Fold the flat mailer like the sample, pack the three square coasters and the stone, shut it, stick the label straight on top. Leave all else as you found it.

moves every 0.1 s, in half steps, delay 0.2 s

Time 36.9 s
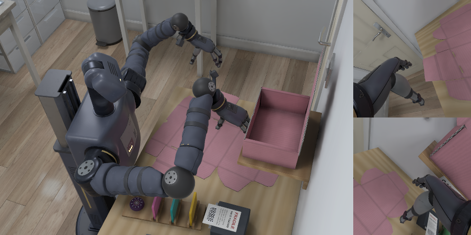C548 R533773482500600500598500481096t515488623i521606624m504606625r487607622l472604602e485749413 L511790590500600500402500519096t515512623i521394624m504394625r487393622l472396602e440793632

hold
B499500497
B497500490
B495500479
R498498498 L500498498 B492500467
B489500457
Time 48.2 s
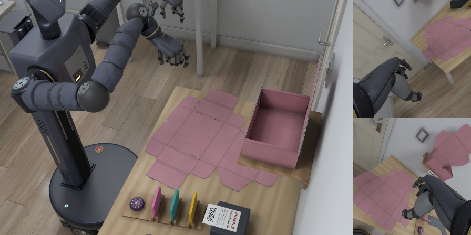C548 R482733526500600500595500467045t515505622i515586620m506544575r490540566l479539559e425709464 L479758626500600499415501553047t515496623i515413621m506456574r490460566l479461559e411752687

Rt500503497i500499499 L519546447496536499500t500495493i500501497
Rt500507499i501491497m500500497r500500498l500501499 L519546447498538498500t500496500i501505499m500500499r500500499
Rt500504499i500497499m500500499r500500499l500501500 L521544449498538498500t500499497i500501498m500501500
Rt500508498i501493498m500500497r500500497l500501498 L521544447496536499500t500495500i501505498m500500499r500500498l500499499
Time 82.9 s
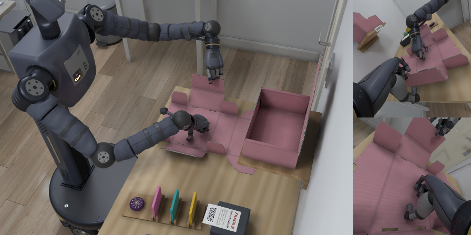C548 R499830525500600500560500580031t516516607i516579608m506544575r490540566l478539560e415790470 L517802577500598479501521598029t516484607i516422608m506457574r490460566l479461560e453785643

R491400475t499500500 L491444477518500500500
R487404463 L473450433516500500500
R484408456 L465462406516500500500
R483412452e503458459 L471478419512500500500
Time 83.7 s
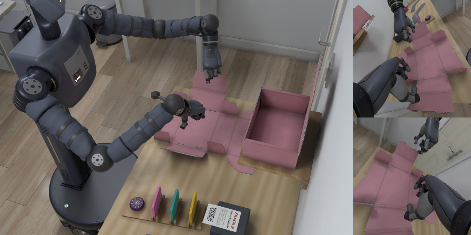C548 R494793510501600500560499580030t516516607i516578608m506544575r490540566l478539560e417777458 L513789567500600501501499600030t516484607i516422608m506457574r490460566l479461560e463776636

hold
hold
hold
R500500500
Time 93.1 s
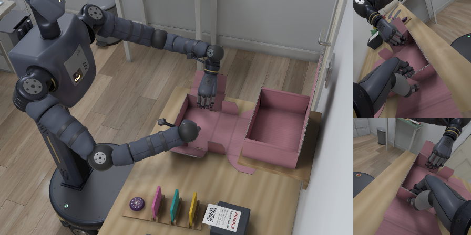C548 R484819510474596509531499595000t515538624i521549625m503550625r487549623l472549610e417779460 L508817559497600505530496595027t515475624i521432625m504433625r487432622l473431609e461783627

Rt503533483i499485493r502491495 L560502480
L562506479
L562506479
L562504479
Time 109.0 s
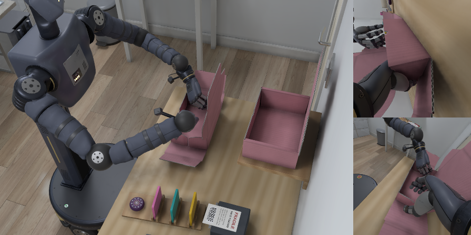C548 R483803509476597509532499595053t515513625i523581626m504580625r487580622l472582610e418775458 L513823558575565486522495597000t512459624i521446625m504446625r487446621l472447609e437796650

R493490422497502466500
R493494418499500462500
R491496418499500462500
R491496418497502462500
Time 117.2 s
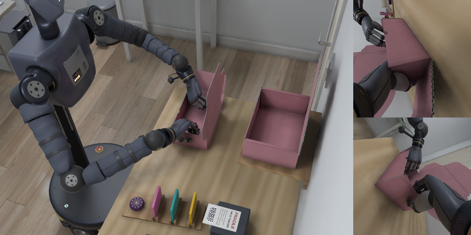C548 R493814508556582511527469591014t515533623i521563625m503561626r488559622l473557609e392792447 L513823558575565487522495597000t512459624i521446625m504446625r487446621l473447609e437796650

R506506497492502503500t502517494i499488496
R506506497492500503500t502519493i500488496
R506506497492500503500
R505508495494502503500t503521492i500487495m501489495
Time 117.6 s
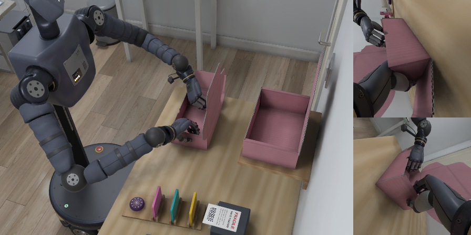C548 R493814508555584506528475593013t516534623i521562625m504560627r487558622l473555609e394791447 L513823558575565487522495597000t512459624i521446625m504446625r487446621l473447609e437796650

R505508495
Rt502523491i499486495m501488495
hold
Rt503525490i499485495r501496499
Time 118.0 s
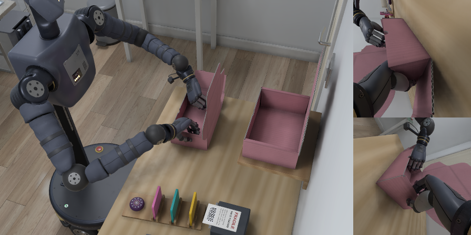C548 R493814508554584503528479594012t516534623i521562625m504560626r487557621l473555609e395790447 L513823558575565487522495597000t512459624i521446625m504446625r487446621l473447609e437796650

R506516497492502503500t502522491i499486495
R506524499484502504500t502518493i499488496m500489495
R506532501478502505500t501515495i500490497m500490496
R506540501478502505500t501513496m500491497r500497499
R506540499484500504500t501512496i500492498m500492497r500498499
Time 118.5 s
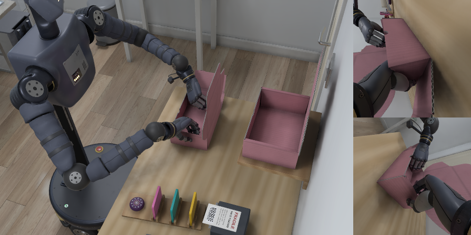C548 R493814508554584496529486595012t516534623i520561625m504559626r488557622l473555609e396789448 L513823558575565487522495597000t512459624i521446625m504446625r487446622l473447609e437796650

Rt501511497m501493498
Rt502511497i499493498m501494498
Rt503511497i500494498r500499500
R505526495t503513496i500493498
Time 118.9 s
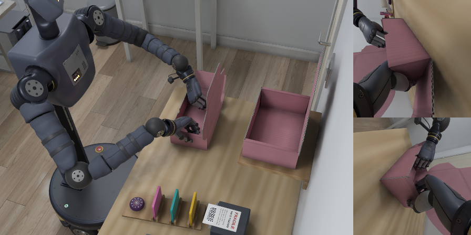C548 R494816509554583489528494596012t514533623i521560625m504558626r487556621l473555609e398789449 L513823558575565487522495597000t512459624i521446625m504446625r487446622l473447609e437796650

R505518495503502506500t504524491i500487496m500490496r500498499
R505510493t505531486i499483494m501488495r501496499
R505504493506500501500i499483493
R505502493508500499500t505532485i499481492m501486494l500499500
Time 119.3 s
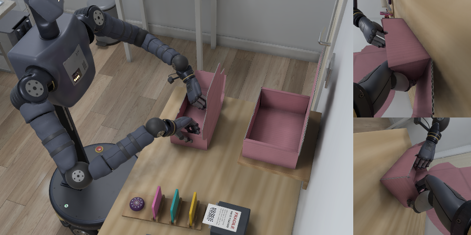C548 R493816509553584490529493596011t513533623i521560625m504558626r487556621l473555609e398789449 L513823558575565487522495597000t512459624i521446625m504446625r487446622l473447609e437796650

R503500494510500499500t505531486r500495498
R505498493510502499500
R505498495508502499500
R505500495506502499500
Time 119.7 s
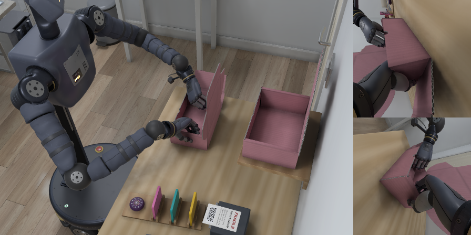C548 R493816508554584494528488595010t513534623i519560625m504559626r487557622l473555609e397789448 L513823558575565487522495597000t512459624i521446625m504446625r487446622l473447609e437796650

Rr501493497l500498499
R505500495504502499500
hold
hold
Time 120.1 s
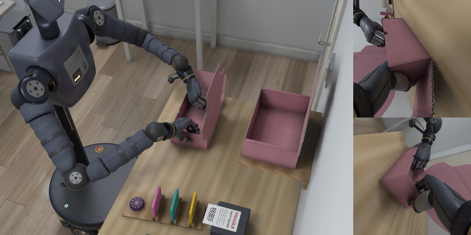C548 R493815508554584497528486595010t513534623i519559625m504558626r487557622l472554609e396790448 L513823558575565487522495597000t512459624i521446625m504446625r487446622l473447609e437796650

R505514495496502501500t505528488i501484494m501487494l500499500
R506528497488502502500t505523491i501487495m501488495r501494498
R506540497484502502500t504519493i501489496m501489495r501495498
R506552497485502506500t504516495i500490497m501490496
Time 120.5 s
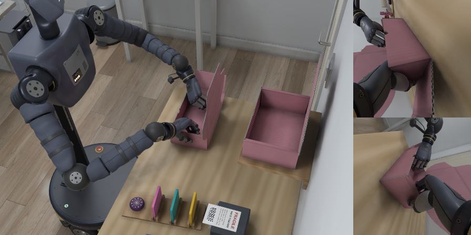C548 R493816508555583495528488595010t513534623i520559625m504558626r487556622l472554609e396790448 L513823558575565487522495597000t512459624i521446625m504446625r487446622l473447609e437796650

R506552497491502507500t504514496i500492498m501492497r501497499
Rt504513496i500493498r501498499
Rt504513496i500494498m500494498
Rt504512496
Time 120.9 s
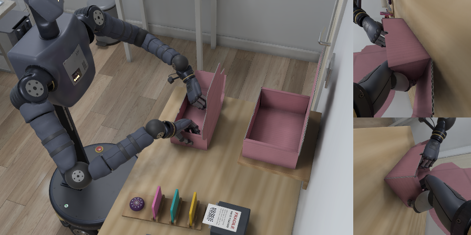C548 R494820509555583487529496596010t512533623i521558625m504557626r488556621l472554609e397790449 L513823558575565487522495597000t512459624i521446625m504446625r487446622l473447609e437796650

R503524495t505515495i499493497m500493497r500498499
R503514494t506526490i499487495m501490496r500497499l501499500
R503506494505500503500t507532486i499484494m501488495
R503500494508500501500t507532485i500483493m501487494r500496499l501498500
R503498494510500499500t507532485i500482493m500486494
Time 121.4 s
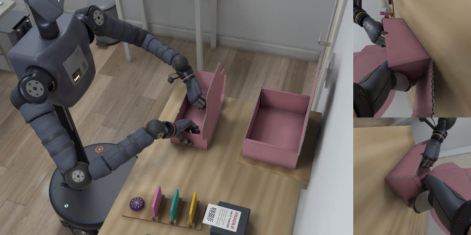C548 R494820508554583487529496596009t512533623i520558624m504557626r488556621l472554609e397790449 L513823558575565487522495597000t512459624i521446625m504446625r487446622l473447609e437796650

R503496495510502499500r501495498l500497499
R503496495510502499500r501494498l500496499
R505498495510502499500
R505500493
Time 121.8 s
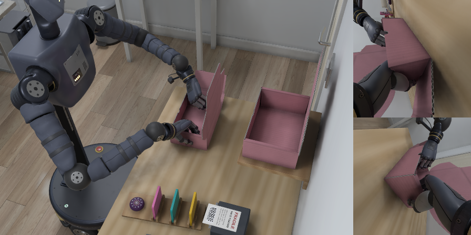C548 R493819508555583492528491596008t513534623i524557625m503556626r487556622l473555610e396791449 L513823558575565487522495597000t512459624i521446625m504446625r487446622l473447609e437796650

R505500493506502499500
R505500495504502499500
hold
hold
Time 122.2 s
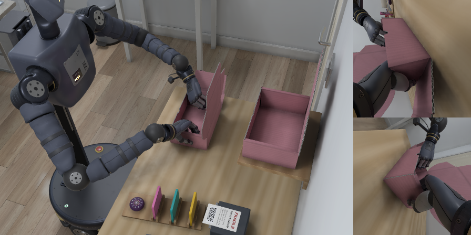C548 R493819508555583495528487595007t513534623i524556625m503556626r488556622l473556610e395791448 L513823558575565487522495597000t512459624i521446625m504446625r487446622l473447609e437796650

R505504495500502500500
R505506495496502503500
R505510495492502501500
R503512495492502499500
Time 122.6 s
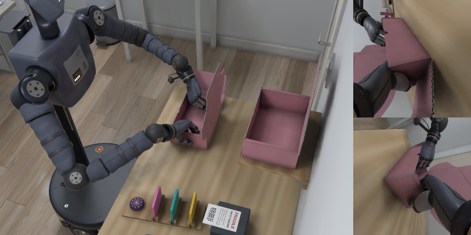C548 R493819508555583494528489595007t513534623i524556625m503556626r488556622l473555610e395791448 L513823558575565487522495597000t512459624i521446625m504446625r487446622l473447609e437796650

hold
hold
R503518495495502493500t505528488i496484493l500497499
R504528497490504483500t504523491i496487494m502489494
